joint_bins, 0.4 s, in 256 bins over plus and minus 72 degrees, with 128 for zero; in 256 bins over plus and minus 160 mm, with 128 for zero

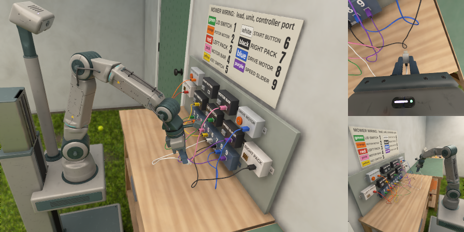R joints -1 9 -39 106 16 49 -27, 483 -263 989, 34 -11 -94, -31 -95 0, 17. Torso joints 375. Base. Camera 196 -908 1562, 29 83 -48, 95 -29 7

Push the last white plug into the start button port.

111 110 141 131 106 133 157 0 128 128 128 128
